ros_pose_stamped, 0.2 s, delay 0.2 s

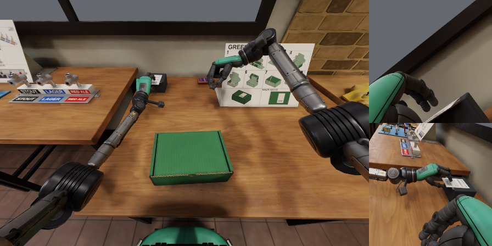R 645 -118 164, -30 34 -89, 51 85 16, 0, tips 15 41 124, 23 50 125, 6 51 125, -10 41 60, -21 40 55. L 821 181 77, 88 -5 -47, -47 3 -88, 30, tips 15 -25 125, 24 -70 125, 6 -70 126, -10 -41 66, -22 -39 60. Base. Head 0 34. Camera 182 0 434, 68 0 -73, 0 -100 0
right_pose: {position: {x: 0.6451, y: -0.1177, z: 0.1643}, orientation: {x: -0.243, y: -0.942, z: -0.132, w: 0.192}}
right_gripper: {position: 0.0000}
right_thumb: {thumb_x: 0.0149, thumb_y: 0.0415, thumb_z: 0.1239}
right_index: {index_x: 0.0234, index_y: 0.0503, index_z: 0.1251}
right_middle: {middle_x: 0.0061, middle_y: 0.0508, middle_z: 0.1248}
right_ring: {ring_x: -0.0097, ring_y: 0.0410, ring_z: 0.0604}
right_little: {little_x: -0.0215, little_y: 0.0405, little_z: 0.0546}
left_pose: {position: {x: 0.8208, y: 0.1807, z: 0.0774}, orientation: {x: -0.588, y: 0.625, z: -0.372, w: 0.355}}
left_gripper: {position: 0.0301}
left_thumb: {thumb_x: 0.0148, thumb_y: -0.0246, thumb_z: 0.1245}
left_index: {index_x: 0.0237, index_y: -0.0696, index_z: 0.1253}
left_middle: {middle_x: 0.0063, middle_y: -0.0697, middle_z: 0.1258}
left_ring: {ring_x: -0.0096, ring_y: -0.0405, ring_z: 0.0658}
left_little: {little_x: -0.0215, little_y: -0.0392, little_z: 0.0600}
base: {forward: 0.0000, left: 0.0000, turn_left: 0.000}
head: {pan: 0.000, tilt: 0.601}

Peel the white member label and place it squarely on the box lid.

right_gripper: {position: 0.0001}
right_thumb: {thumb_x: 0.0150, thumb_y: 0.0451, thumb_z: 0.1227}
right_index: {index_x: 0.0236, index_y: 0.0481, index_z: 0.1242}
right_middle: {middle_x: 0.0060, middle_y: 0.0495, middle_z: 0.1243}
right_ring: {ring_x: -0.0098, ring_y: 0.0409, ring_z: 0.0608}
right_little: {little_x: -0.0212, little_y: 0.0405, little_z: 0.0545}
left_pose: {position: {x: 0.8203, y: 0.1806, z: 0.0778}, orientation: {x: -0.588, y: 0.625, z: -0.372, w: 0.354}}
left_gripper: {position: 0.0192}
left_thumb: {thumb_x: 0.0148, thumb_y: -0.0305, thumb_z: 0.1245}
left_index: {index_x: 0.0237, index_y: -0.0646, index_z: 0.1253}
left_middle: {middle_x: 0.0063, middle_y: -0.0637, middle_z: 0.1258}
left_ring: {ring_x: -0.0097, ring_y: -0.0399, ring_z: 0.0654}
left_little: {little_x: -0.0213, little_y: -0.0392, little_z: 0.0601}
base: {forward: 0.0001, left: 0.0000, turn_left: 0.000}
head: {pan: -0.001, tilt: 0.601}
